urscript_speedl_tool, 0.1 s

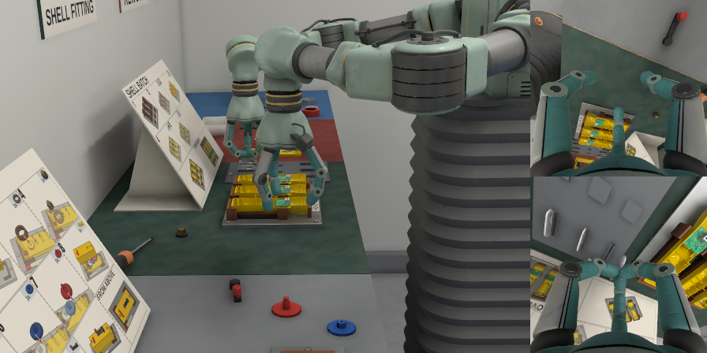R -55 455 1560, -1 100 0, -4 0 -100, 0, tips 0 -9 132, 5 5 132, -5 5 132. L 23 392 1102, 0 100 0, -66 0 -75, 70, tips 0 44 147, 38 -21 147, -37 -21 147. Base. Camera 519, -1 31 95, 100 3 0

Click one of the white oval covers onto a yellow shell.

speedl(in_tool([0.123, 0.174, 0.007, -0.08, -0.07, 0.01]), a=5) # right
rq_move(218) # right
set_thumb([0.000, 0.000, 0.000]) # right
set_index([0.000, 0.000, 0.000]) # right
set_middle([0.000, 0.000, 0.000]) # right
speedl(in_tool([0.000, 0.000, 0.000, 0.00, 0.00, 0.00]), a=5) # left
rq_move(129) # left
set_thumb([0.000, 0.000, 0.000]) # left
set_index([0.000, 0.000, 0.000]) # left
set_middle([0.000, 0.000, 0.000]) # left
set_base([0.000, 0.000, 0.00])
